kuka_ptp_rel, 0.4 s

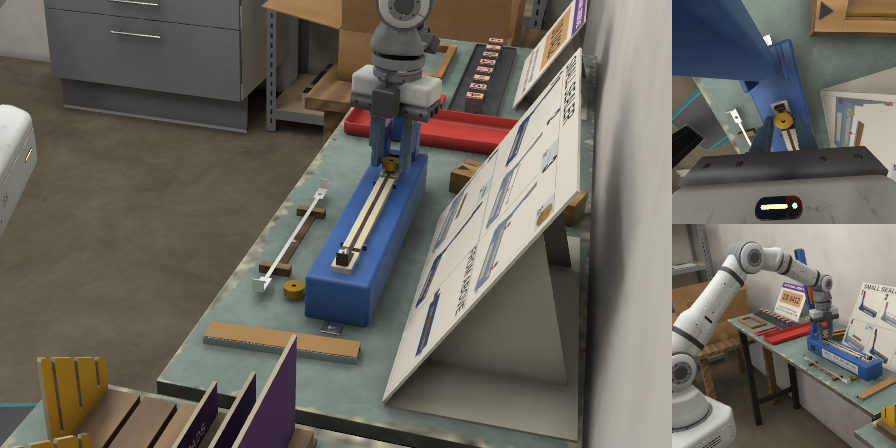R joints 7 45 76 0 59 -65, 702 -78 84, 0 0 -100, 85 -52 0, 30. Torso joints 443. Base. Camera 506 -1198 592, 10 88 -47, 100 -9 4

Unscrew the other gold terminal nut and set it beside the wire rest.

PTP_REL {A1 -0.01, A2 -0.06, A3 0.15, A4 0.00, A5 -0.04, A6 13.99}
GRIP(21.4)
